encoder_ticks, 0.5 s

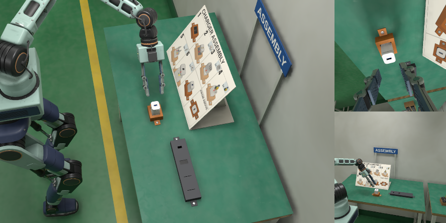R joints -57 74 -78 101 45 57 63, 526 -75 140, -1 -56 -83, 100 0 -1, 43. Torso joints 381. Base. Camera 311 -1009 1508, 15 51 -85, 97 -22 4
1395,2887,1158,3196,2559,2697,2761,43,381,0,0,2048

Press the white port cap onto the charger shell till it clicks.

1320,2866,1097,3137,2509,2821,2834,43,382,0,0,2048
